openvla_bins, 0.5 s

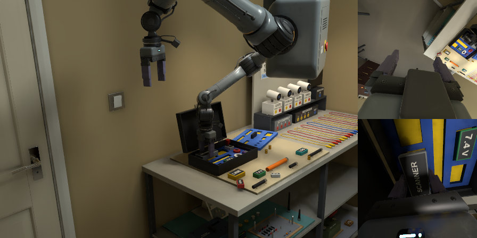R 143 174 1924, 4 95 29, 67 19 -72, 55. L -87 -141 1352, 4 96 29, 44 -28 85, 94. Base. Camera 803, -4 -96 -29

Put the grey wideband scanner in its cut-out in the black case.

128 130 129 128 128 128 119 128 128 128 128 128 128 255 128 128 128
